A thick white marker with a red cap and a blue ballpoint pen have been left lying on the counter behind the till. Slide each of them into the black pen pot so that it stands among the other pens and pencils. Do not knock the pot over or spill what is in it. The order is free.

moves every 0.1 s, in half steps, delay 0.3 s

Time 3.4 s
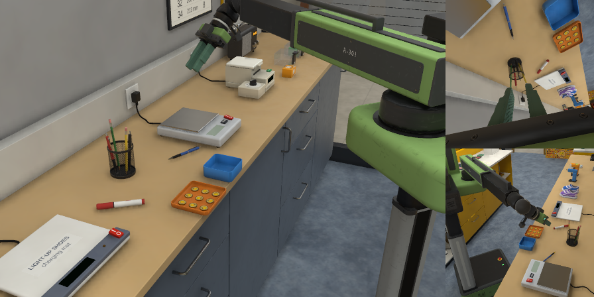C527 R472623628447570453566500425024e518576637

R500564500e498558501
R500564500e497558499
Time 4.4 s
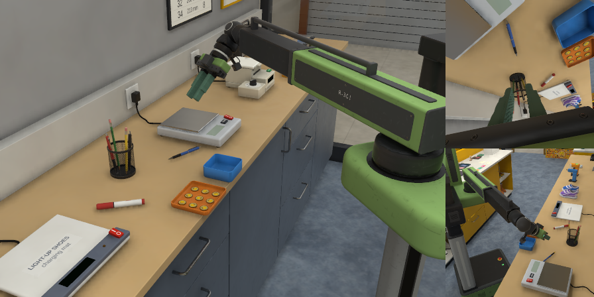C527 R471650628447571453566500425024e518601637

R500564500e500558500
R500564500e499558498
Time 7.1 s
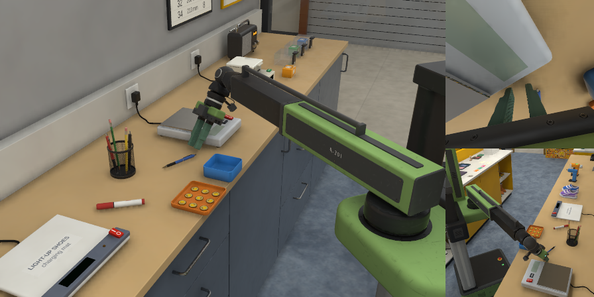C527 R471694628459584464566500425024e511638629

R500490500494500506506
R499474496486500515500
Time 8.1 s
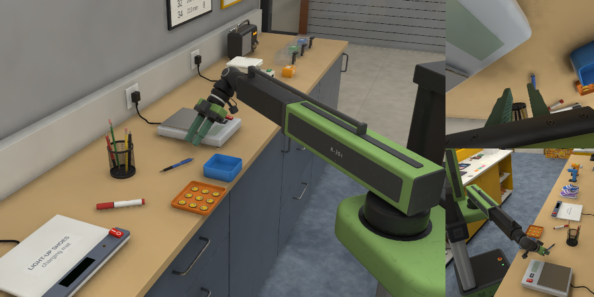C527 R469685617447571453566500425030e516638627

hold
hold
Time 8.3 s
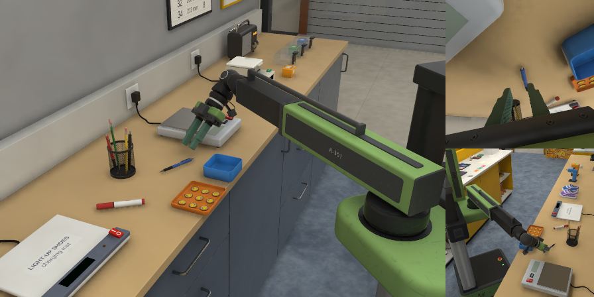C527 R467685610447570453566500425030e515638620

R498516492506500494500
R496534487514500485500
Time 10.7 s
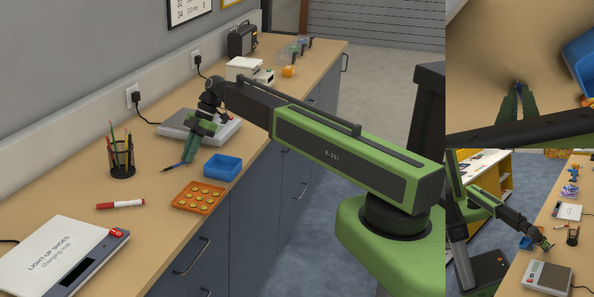C527 R466695606462586466567500425011e506638608

R467424502429556496500
R458436501422564479500
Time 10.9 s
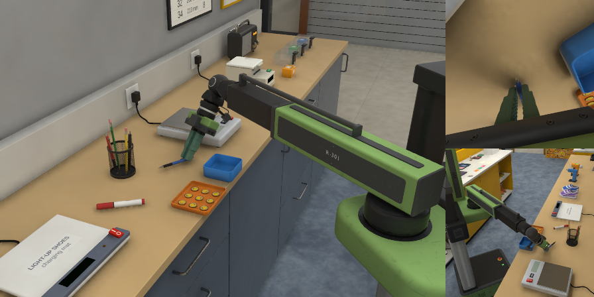C527 R466692605456581461565499424011e509638611

R454446502421566469500
R453452503421564463500
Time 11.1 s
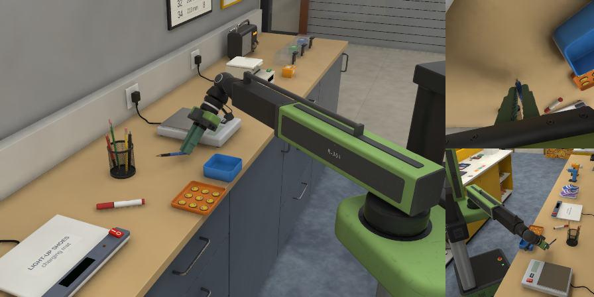C527 R465687605450574455561493421011e513638616

R453456503421562458500
R453458503421558456500
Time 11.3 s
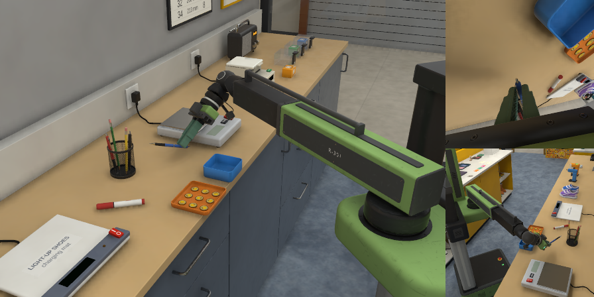C527 R462681606444565450547475415011e513638619

R454458502420556455500
R456458502417550453500
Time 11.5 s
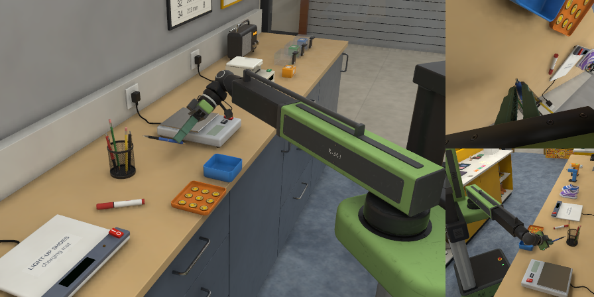C527 R458676606438557446522447418011e512638621

R457458504414546450500
R459456505412542449500
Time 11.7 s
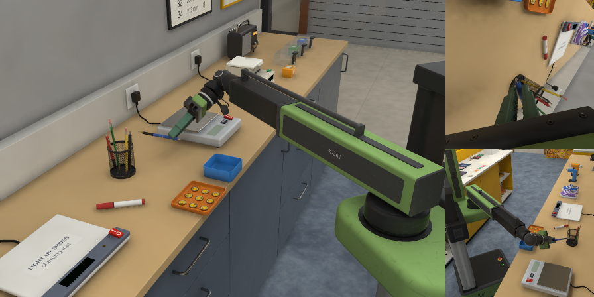C527 R454673606436552444501428431011e510638622

R460456507412538449500
R462452506411532447500
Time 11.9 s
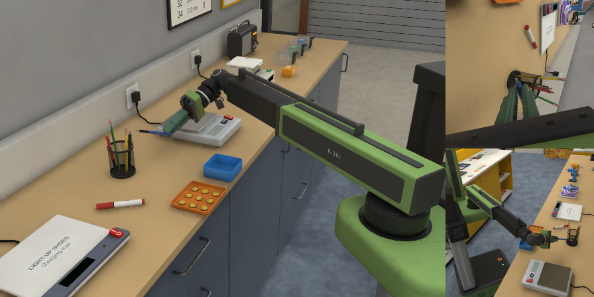C527 R451670606434549443486417445011e508638624

R465450507411528445500
R466448507410524443500
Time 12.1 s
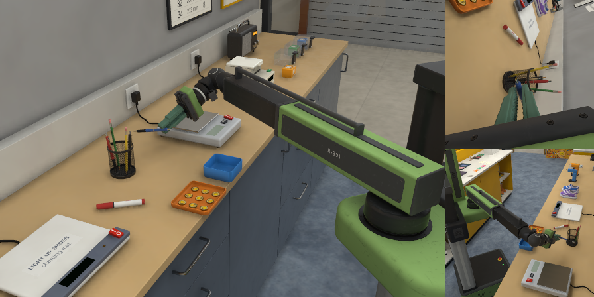C527 R446666607433543439464410476011e505637626

R469446508410522443500
R469444508412518443500
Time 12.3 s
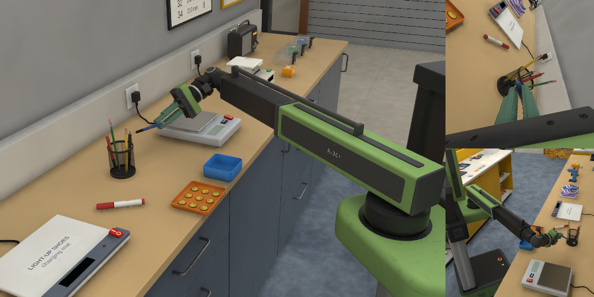C527 R443662607433537436449414503011e502637629

R470442510412514443500
R470444510416512443500
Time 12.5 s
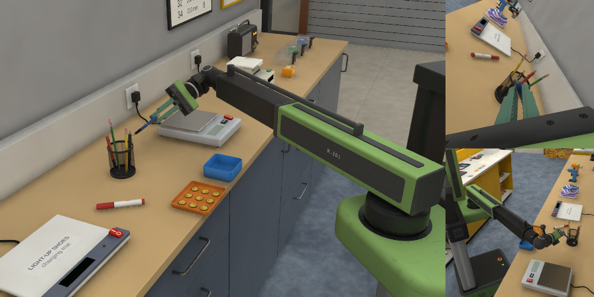C527 R440658608433531432437427528011e499637632

R473448507424510447500
R478458505442506458500
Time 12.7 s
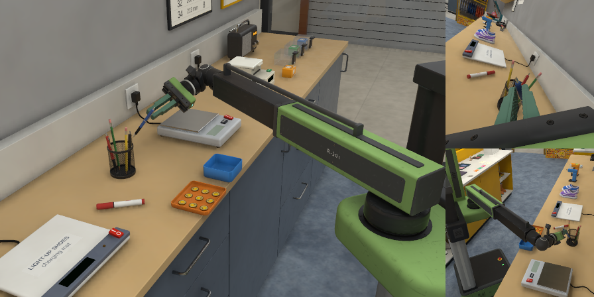C527 R438654609434524429429449548011e496637635

R484470503459504471500
R492482502478502484500
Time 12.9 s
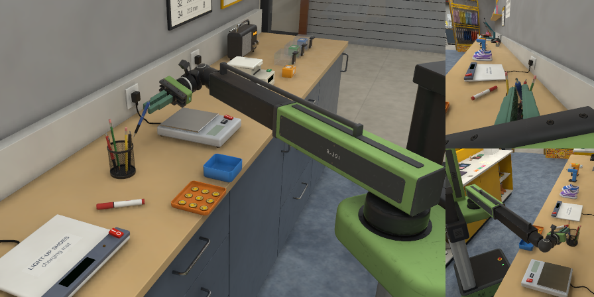C527 R435649610435517426425475561011e493638638

R496492501
R500496500497500497500
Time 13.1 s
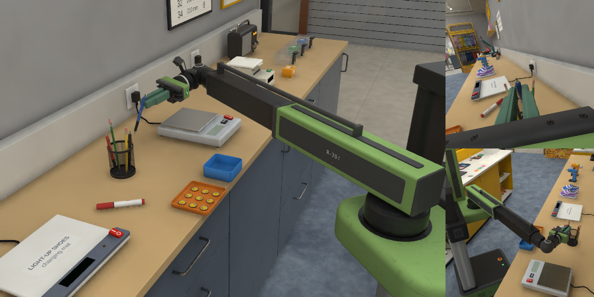C527 R433646610435511425424498565011e491638640

hold
R500500500
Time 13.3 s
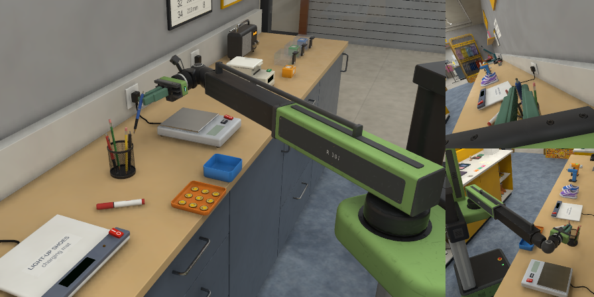C527 R432644610435509424425508565011e490638640

hold
R494500494
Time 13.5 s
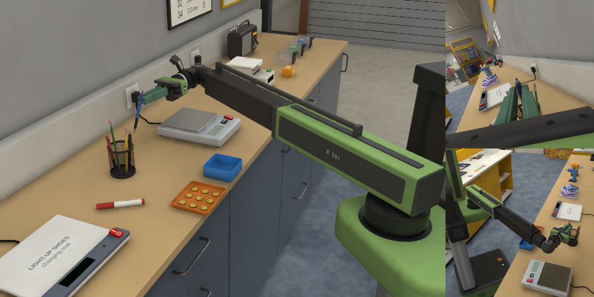C527 R432643611435508424425510565011e489638640

R486498482500500500500
R472500465
R460508448503500497500
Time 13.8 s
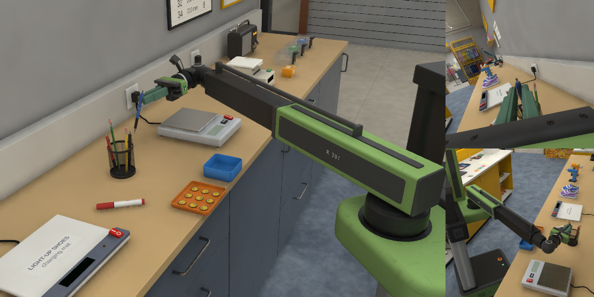C527 R432643611435508424425510565011e489638641

R454524443508500493500
R455544447515500489500
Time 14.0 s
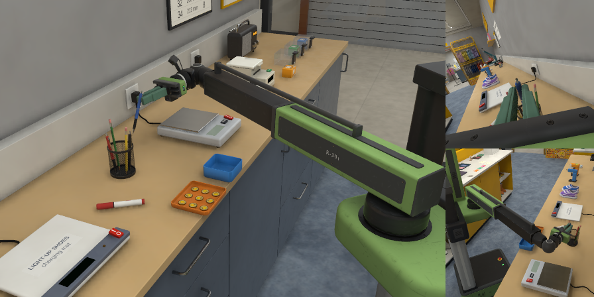C527 R431643610435508424425510565011e489638640

R461560458522500482500
R469570470525500479500
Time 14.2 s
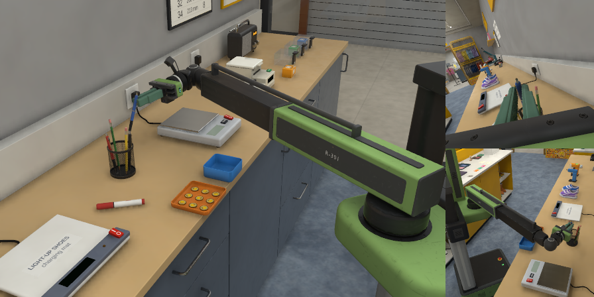C527 R428644605435509424425510565011e486638636

R475572476525500479500
R480574483527500479500
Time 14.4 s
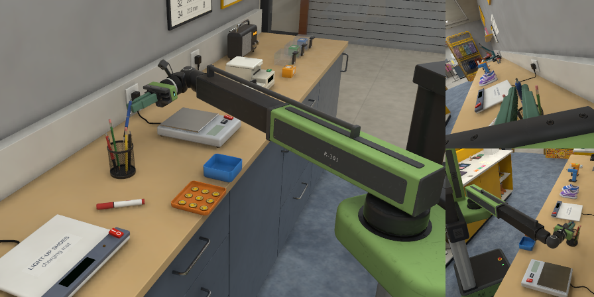C527 R425646601436513424425510565011e483638632

R483568487525500479500
R484562489523500480500
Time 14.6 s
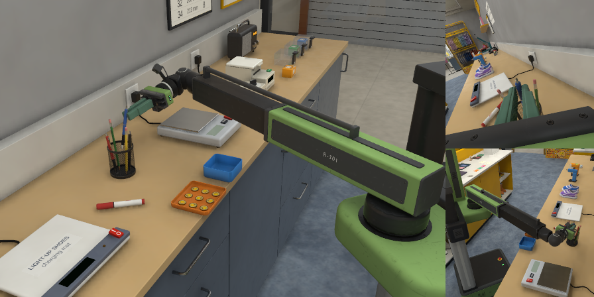C527 R421653598437523426426510566011e479638628

R489548491518502486500
R492534494513500489500
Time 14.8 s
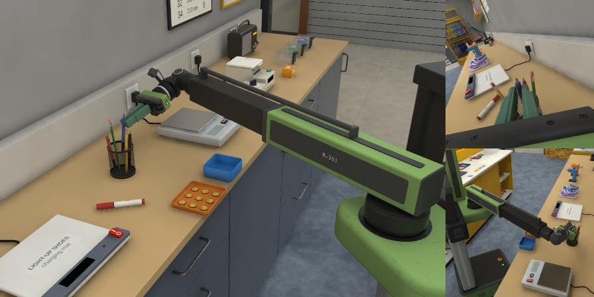C527 R420658597438530427426509567011e477638626

R496522495
R497512499503500497500
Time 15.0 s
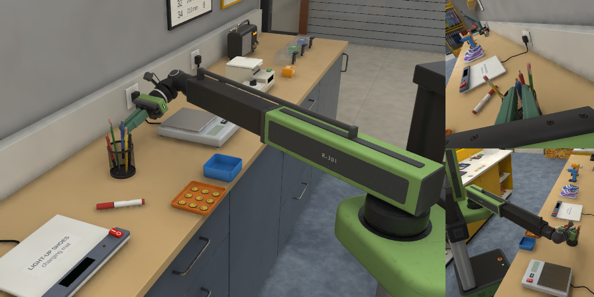C527 R418664595441540430427509567011e475638624

hold
hold
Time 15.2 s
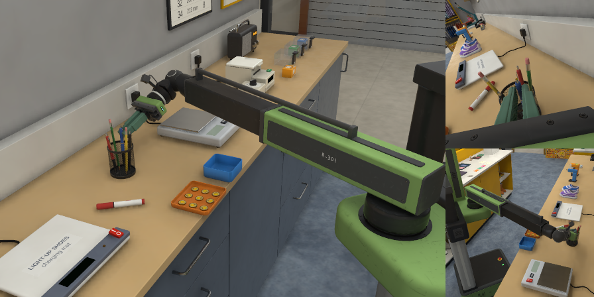C527 R418667595442544432427509568011e473637622

hold
R500498500500500500510
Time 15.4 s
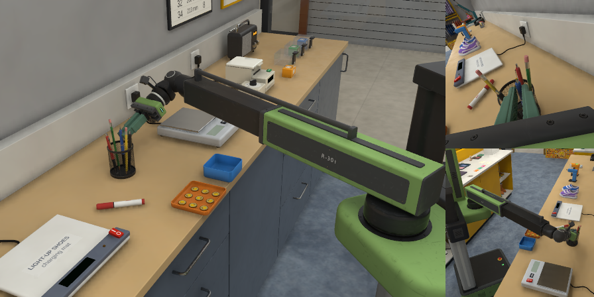C527 R417668595442545432427509568011e473638621

R500498500500500500508
hold
hold
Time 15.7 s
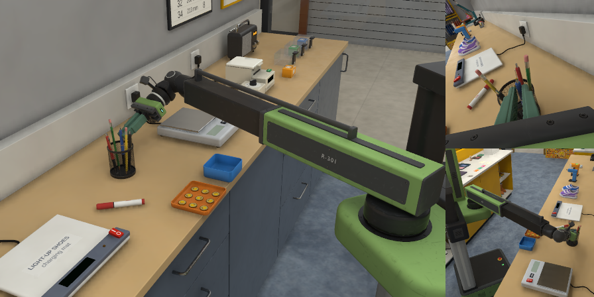C527 R417668595442545432427509568011e473638621

hold
hold
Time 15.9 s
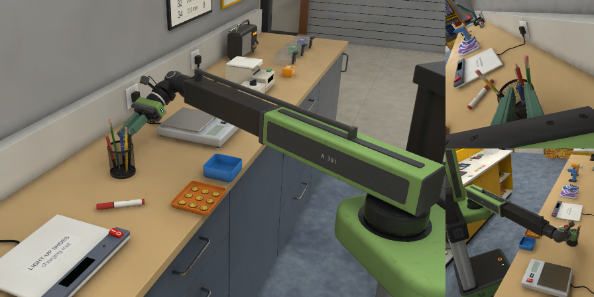C527 R417668595442545432427509568019e473638621

R508484510495500504500
R519464521489500510500
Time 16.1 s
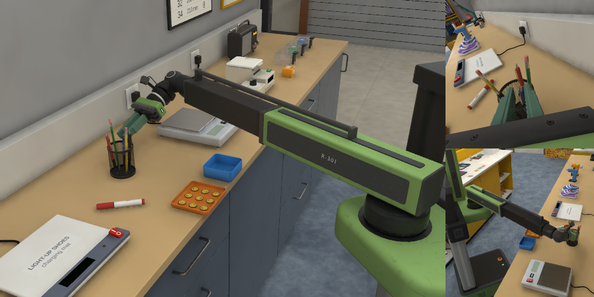C527 R417668595442545432427509568019e473638621

R543434534476504518500
R561420533471508522500
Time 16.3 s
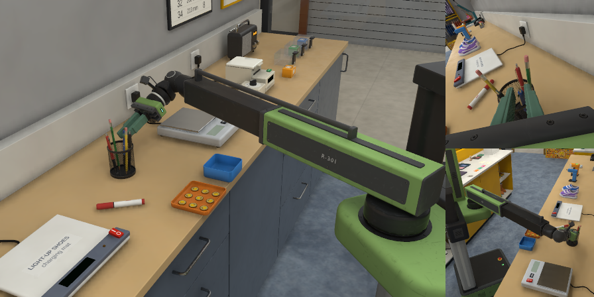C527 R417668595442545432427509568019e473638621

R575444499479516513500
R575486452493524498500
